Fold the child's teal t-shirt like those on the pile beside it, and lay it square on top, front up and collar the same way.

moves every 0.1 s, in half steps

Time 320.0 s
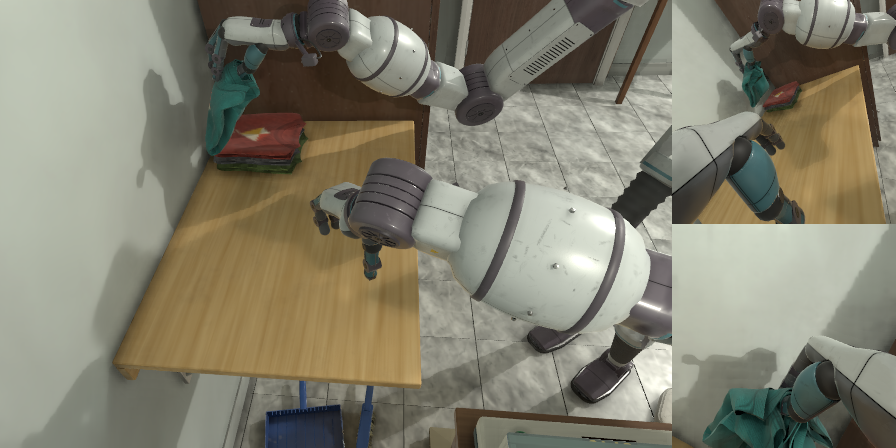C546 R432607469436576507424436508002t519543654i525565655m506567654e576647498 L496640373495600507554508416097t521501653i530384655m506384655e614598307

Re503518432
Re503516426
Re502514425
Re501510426
Re502506448
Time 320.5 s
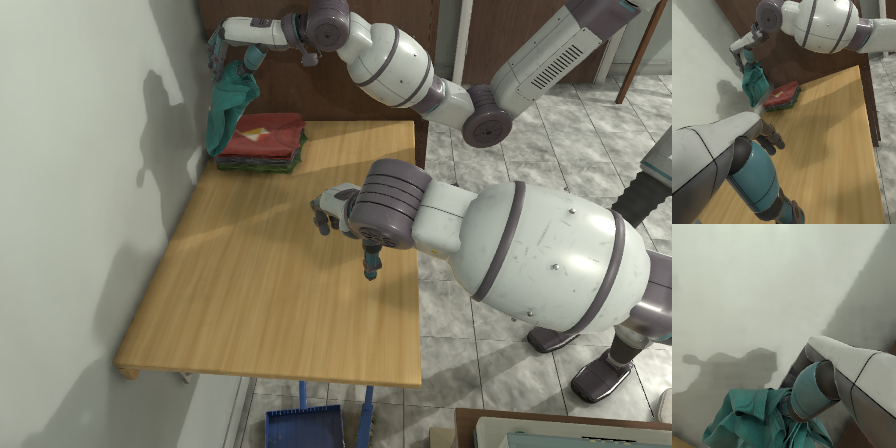C546 R432607469436577506424436508002t520543654i525565655m506567654e577651481 L496640373495600507554508416097t521501653i530384655m506384655e614598306

hold
hold
hold
R500500500501500499500
R500500500
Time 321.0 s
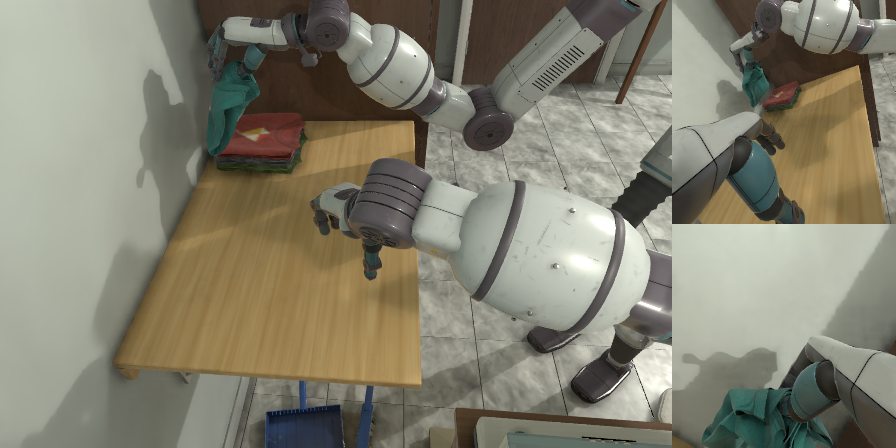C546 R432607469436577507424436508002t520543654i525565655m506567654e577651478 L496640373495600507554508416097t521501653i530384655m506384655e614598307

hold
hold
hold
hold
hold
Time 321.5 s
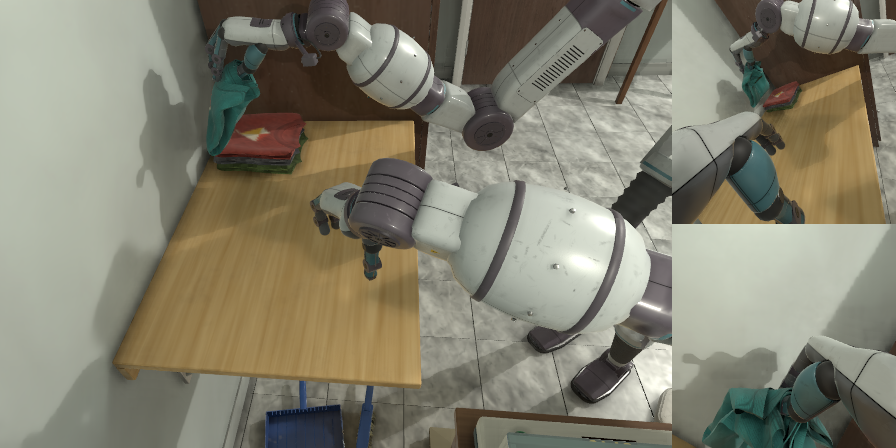C546 R432607469436577507424436507002t520543654i525565655m506567654e577651478 L496640373495600507554508416097t521501653i530384655m506384655e614598307

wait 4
R494500508
R490498518499500499500
R486498528
R486500531499500496500
R486502534
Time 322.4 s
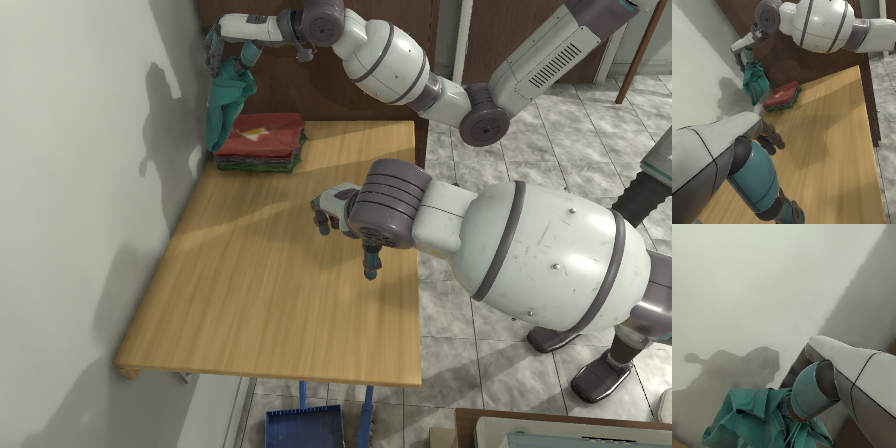C546 R429607472437577507423437508002t520543654i525565655m506567654e575649481 L496640373495600507554508416097t521501653i530384655m506384655e614598306

R483500537500500497500
R483504537500500497500
R483506537499500496500
R484512535499500496500
R486516537499500496500
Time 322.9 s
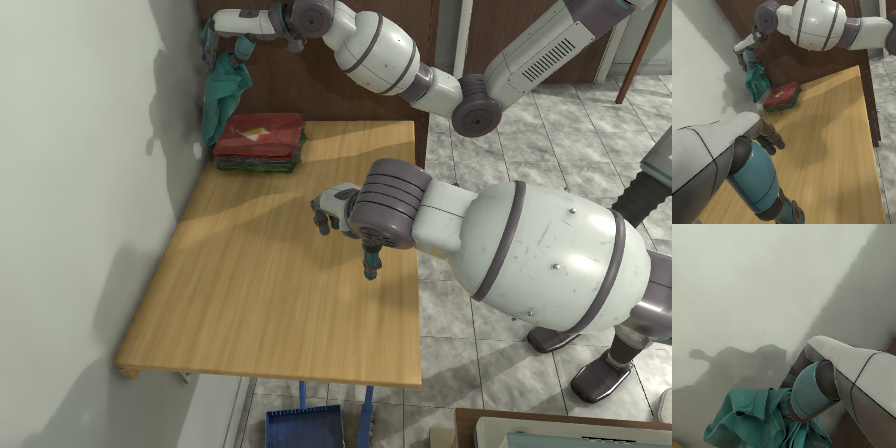C546 R425608481440580506421439508002t520543654i525565655m506567654e572646487 L496640373495600507554508416097t521501653i530384655m506384655e614598306

R488522534500500494500
R490524530500500494500
R491524525
R493524521499500496500
R494522520
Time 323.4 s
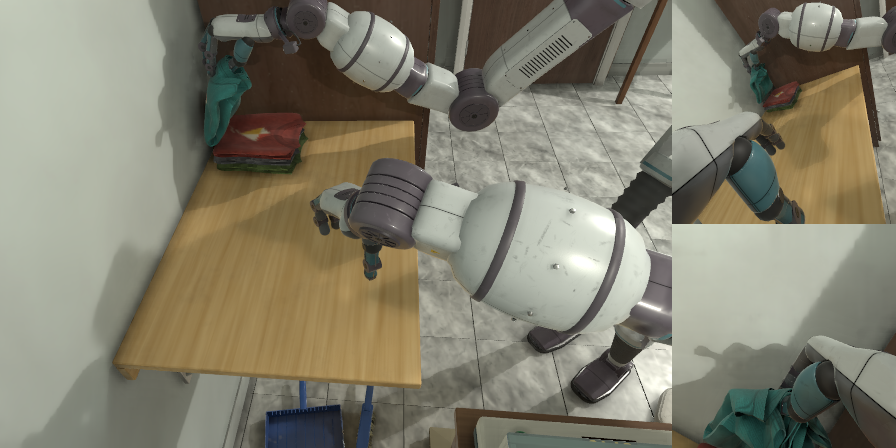C546 R422614489443582506419442508002t520543654i525565655m506567654e572645491 L496640373495600507554508416097t521501653i530384655m506384655e614598306

R496518516500500497500
R498512510500500497500
hold
hold
hold
hold
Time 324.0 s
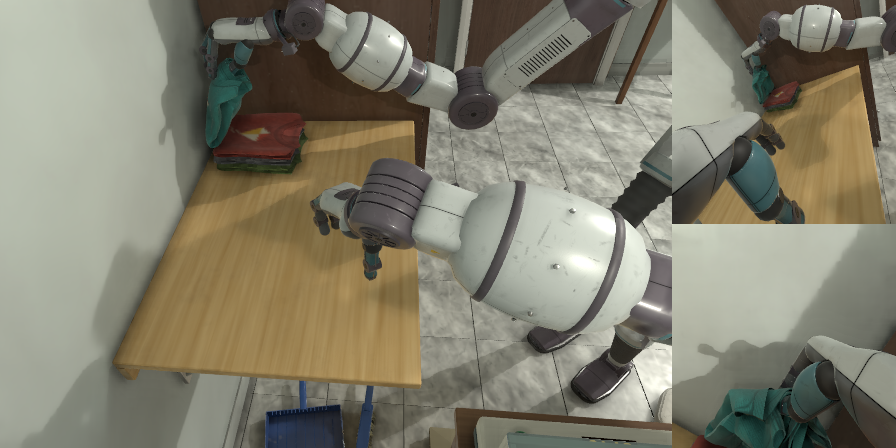C546 R422617492444583505417444508002t520543654i525565655m506567654e572645492 L496640373495600507554508416097t521501653i530384655m506384655e614598306

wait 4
R497506500
R496512499
R496516499
R496516499
R499516499
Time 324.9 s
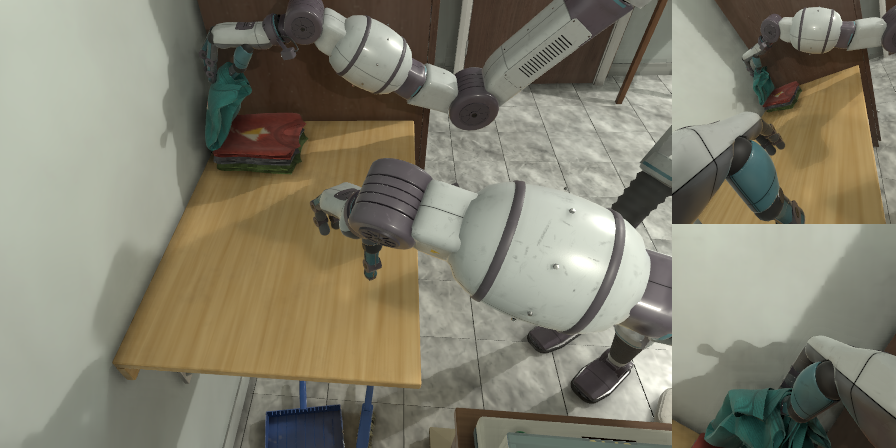C546 R421620491445583506417444508002t520543654i525565655m506567654e572646492 L496640373495600507554508416097t521501653i530384655m506384655e614598307

R501516499
R507516499
R513516499
R517516497
R520516497
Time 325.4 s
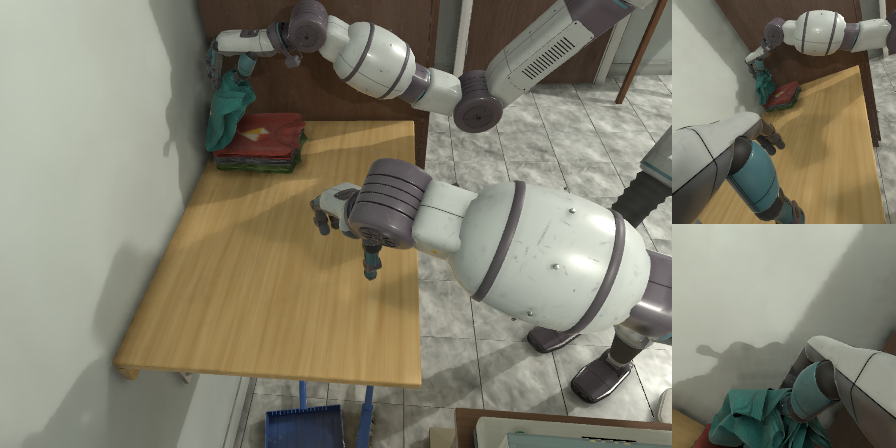C546 R423624491444583506417444508002t520543654i525565655m506567654e575648492 L496640373495600507554508416097t521501653i530384655m506384655e614598307

R523516497
R525514497
R525514497
R524514499
R523514497
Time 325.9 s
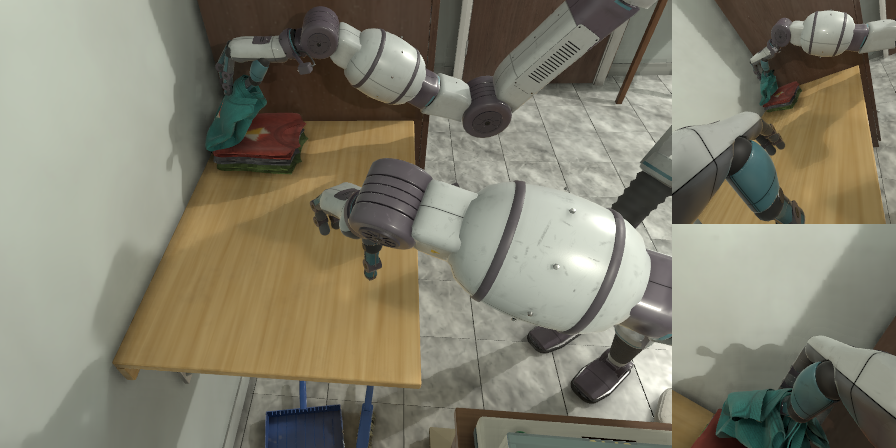C546 R429628491444583506418444508002t520543654i525565655m506567654e581652492 L496640373495600507554508416097t521501653i530384655m506384655e614598307

R523514497
R523516497
R521516499501502499500
R521514499
R521514499500500497500
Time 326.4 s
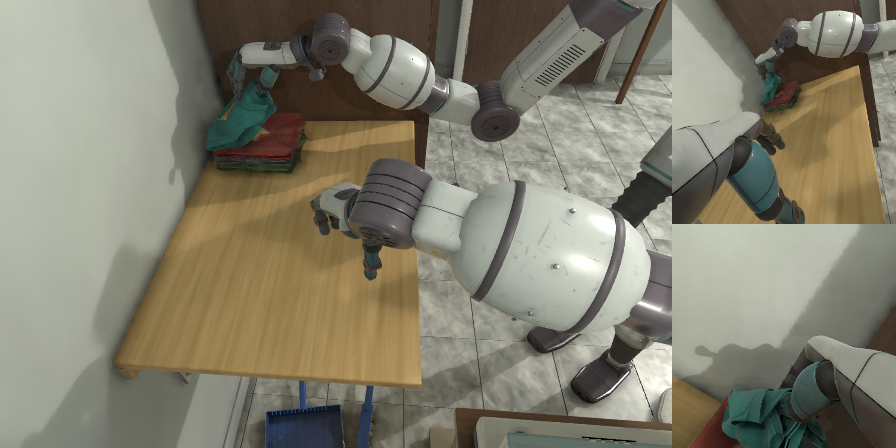C546 R434631490445583506417444509002t520543654i525565655m506567654e587655492 L496640373495600507554508416097t521501653i530384655m506384655e614598306

R521516499
R518514499
R518518499500500497500
R516516499
R516516499
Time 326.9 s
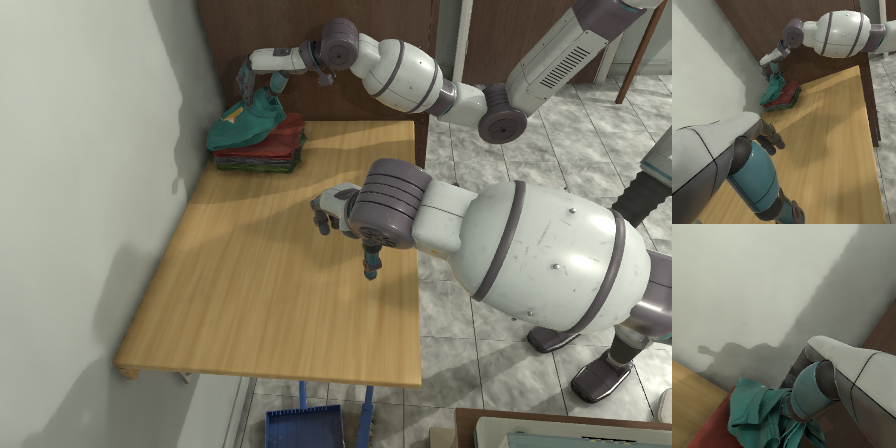C546 R439635490446584506417446508002t520543654i525565655m506567654e592658492 L496640373495600507554508416097t521501653i530384655m506384655e614598307

R513516499
R513514499
R510514499
R508512500
R507512499
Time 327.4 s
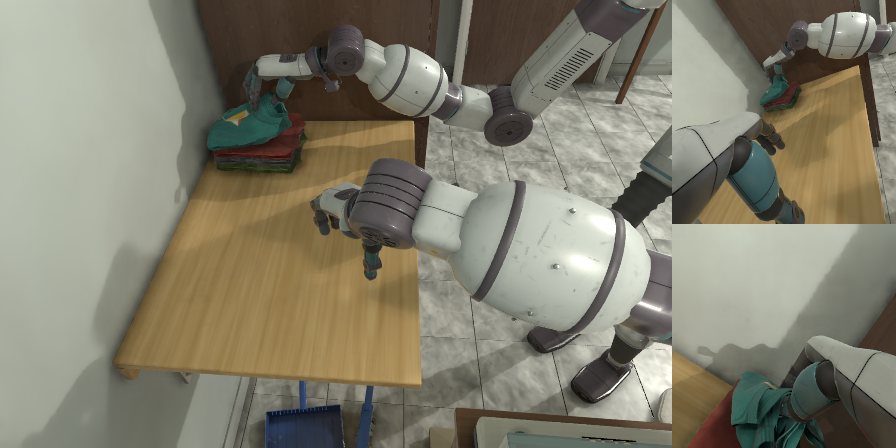C546 R442639490446584506416446508002t520543654i525565655m506567654e595660492 L496640373495600507554508416097t521501653i530384655m506384655e614598307

hold
hold
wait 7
R503504500
R504508499499500501500
R504512499500500503500
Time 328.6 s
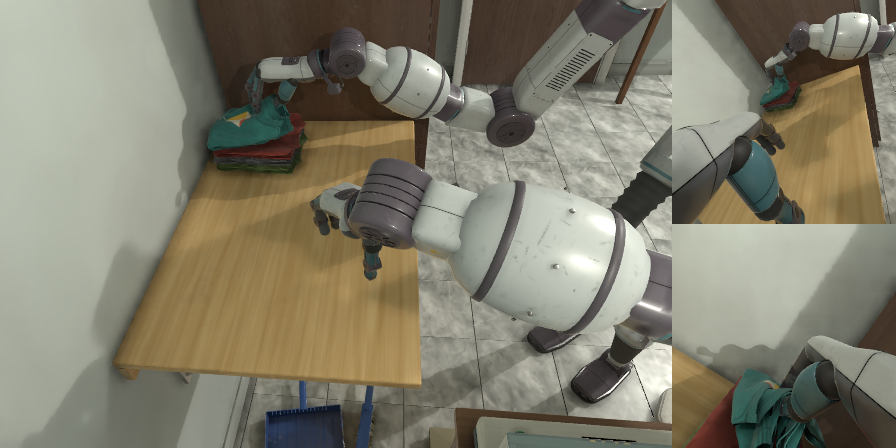C546 R443641489446584506417446509002t520543654i525565655m506567654e597660492 L496640373495600507554508416097t521501653i530384655m506384655e614598306

R504512499500500503500
R506512500500500503500
R506514500500500503500
R506516500500500503500
R506518500500500503500
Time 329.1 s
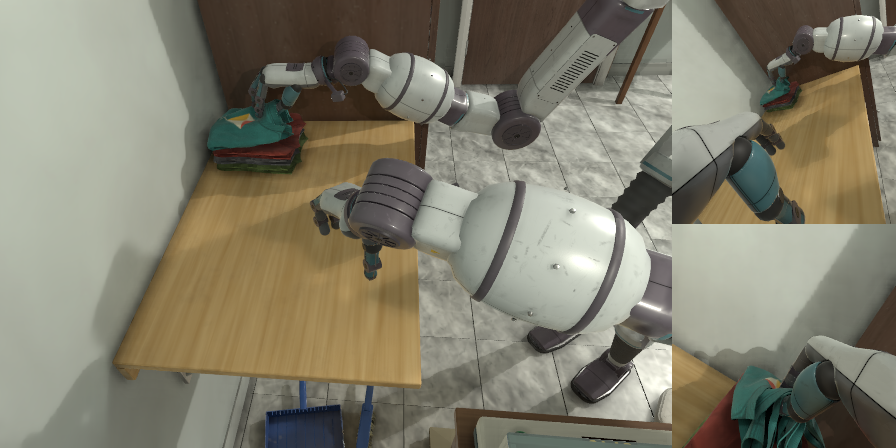C546 R444643489444582506418443509002t520543654i525565655m506567654e600662491 L496640373495600507554508416097t521501653i530384655m506384655e614598306

R506518500500500503500
R506518500500500503500
R504516499500500503500
R504516499500500503500
R503516500
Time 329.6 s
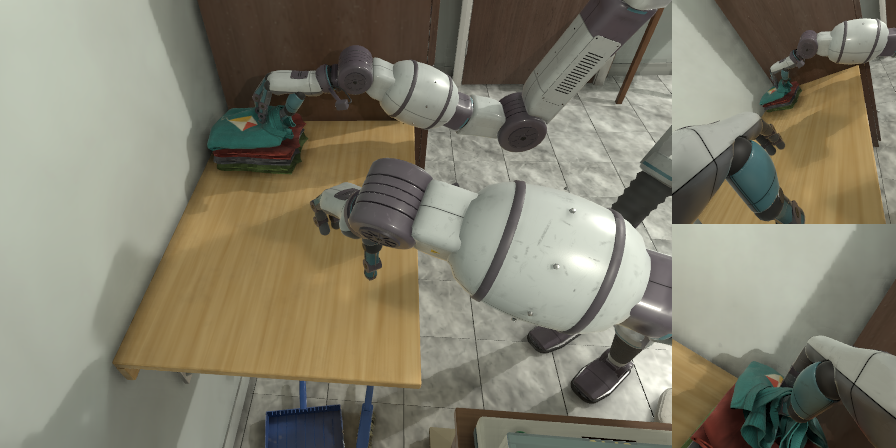C546 R446648489441581506420441509002t520543654i525565655m506567654e604664491 L496640373495600507554508416097t521501653i530384655m506384655e614598306

R503514500501500501500
R503512500501500501500
R503510500500500503500
hold
R500504500
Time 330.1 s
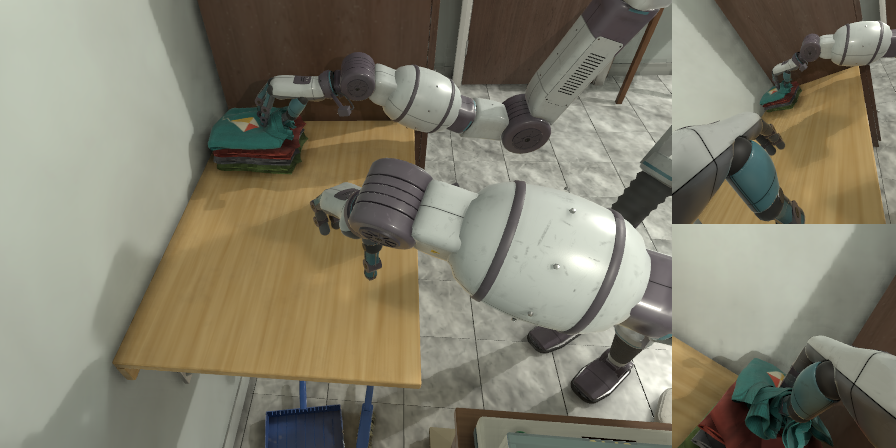C546 R446651489440580506421440508002t520543654i525565655m506567654e606664490 L496640373495600507554508416097t521501653i530384655m506384655e614598307

hold
hold
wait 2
R500498500500500497500
R497496500500500494500
R497492500499500490500
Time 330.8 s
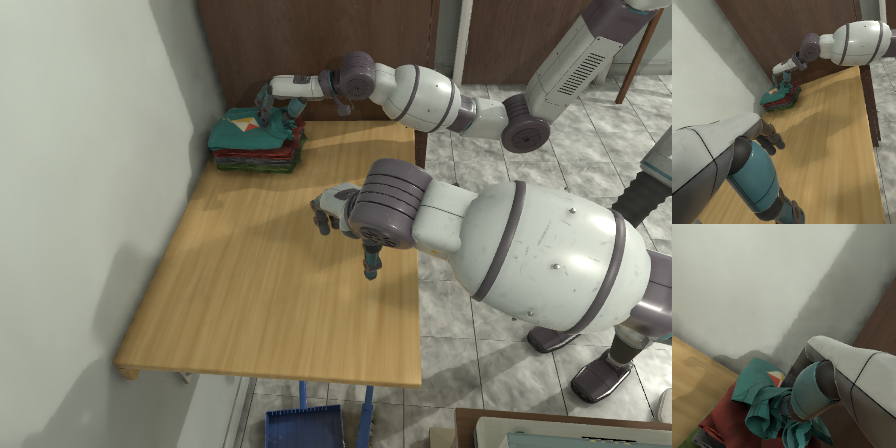C546 R446650489441581506420441508002t520543654i525565655m506567654e605664490 L496640373495600507554508416097t521501653i530384655m506384655e614598307

R497492500500500489500
R499490501499500487500
R496490501499500487500
R494488500499500487500
R494488500499500484500
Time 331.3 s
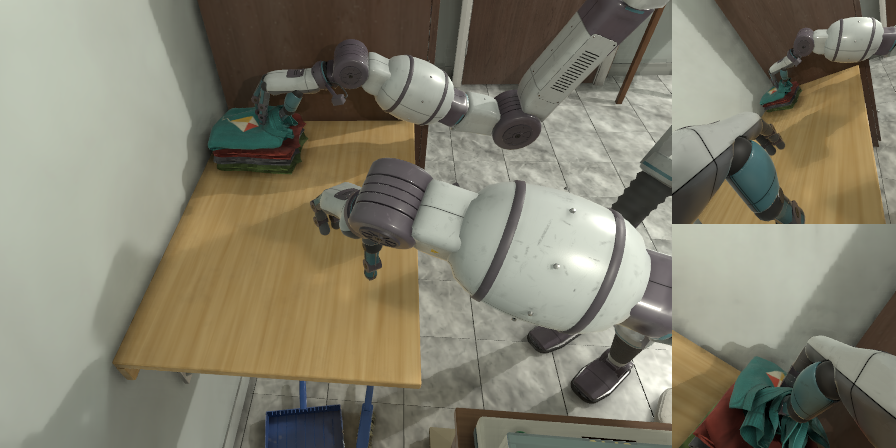C546 R446648489449586505414449509002t520543654i525565655m506567654e600662492 L496640373495600507554508416097t521501653i530384655m506384655e614598306

R496488501499500484500
R496484501499500484500
R496488499499500484500
R494486500497500483500
R493486501497500475500
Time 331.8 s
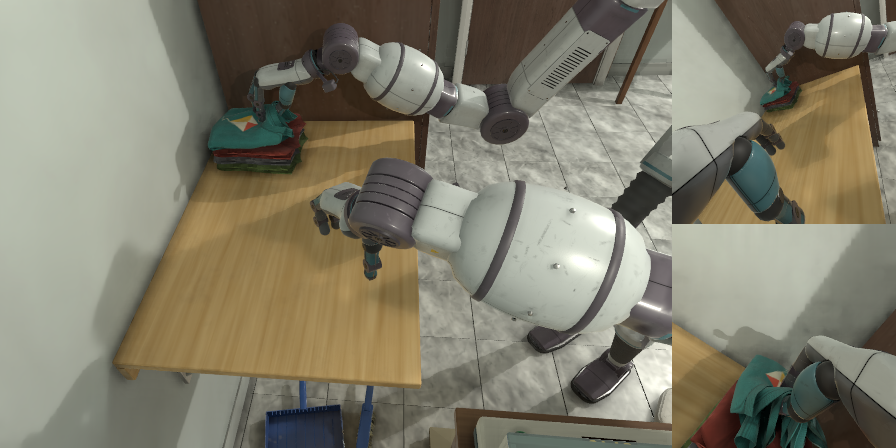C546 R445646489460592505409460509002t520543654i525565655m506566654e591658493 L496640373495600507554508416097t521501653i530384655m506384655e614598306

R491486503496500465500
R490486501496500459500
R490488501495500460500
R490490501495500463500
R493490501495500466500
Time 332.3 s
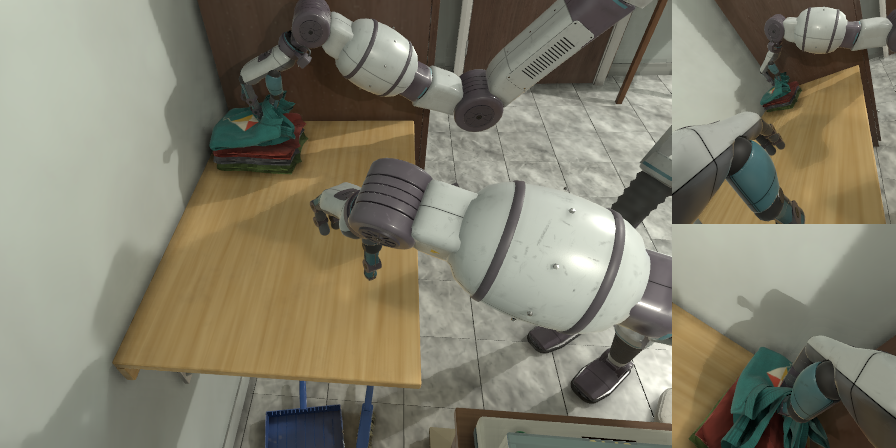C546 R444643489491600501401491510002t520543655i525565655m506566654e574647493 L496640373495600507554508416097t521501653i530384655m506384655e614598306

R493490501497500469500
R496492501497500475500
R496494501499500484500
hold
hold
